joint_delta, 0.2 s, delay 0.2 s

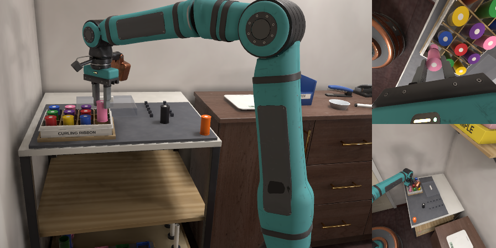R joints -26 7 95 0 77 86, 658 297 126, 0 0 -100, 86 51 0, 34. Camera -419 592 481, 81 -47 -35, -48 -88 6

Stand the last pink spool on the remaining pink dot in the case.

R500503505500495503494
